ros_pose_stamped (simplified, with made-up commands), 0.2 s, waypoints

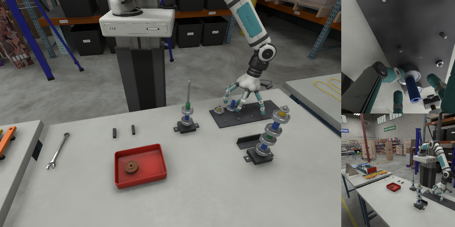R 306 549 31, 17 -23 -96, 58 -76 29, 68, tips 0 3 139, 110 -36 130, 36 49 147, -36 49 147, -111 -36 129. Base. Camera 999 274 575, -74 -6 -67, -7 100 -1
pose: {position: {x: 0.3061, y: 0.5491, z: 0.0309}, orientation: {x: 0.938, y: 0.315, z: 0.042, w: 0.139}}
gripper: {position: 0.0675}
thumb: {thumb_x: 0.0000, thumb_y: 0.0033, thumb_z: 0.1386}
index: {index_x: 0.1100, index_y: -0.0357, index_z: 0.1304}
middle: {middle_x: 0.0361, middle_y: 0.0493, middle_z: 0.1468}
ring: {ring_x: -0.0359, ring_y: 0.0491, ring_z: 0.1468}
little: {little_x: -0.1112, little_y: -0.0365, little_z: 0.1294}
base: {forward: 0.0000, left: 0.0000, turn_left: 0.000}

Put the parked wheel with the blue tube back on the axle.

pose: {position: {x: 0.3075, y: 0.5463, z: 0.0147}, orientation: {x: 0.938, y: 0.315, z: 0.043, w: 0.137}}
gripper: {position: 0.0673}
thumb: {thumb_x: 0.0000, thumb_y: 0.0030, thumb_z: 0.1393}
index: {index_x: 0.1112, index_y: -0.0360, index_z: 0.1292}
middle: {middle_x: 0.0361, middle_y: 0.0494, middle_z: 0.1467}
ring: {ring_x: -0.0359, ring_y: 0.0492, ring_z: 0.1468}
little: {little_x: -0.1117, little_y: -0.0369, little_z: 0.1290}
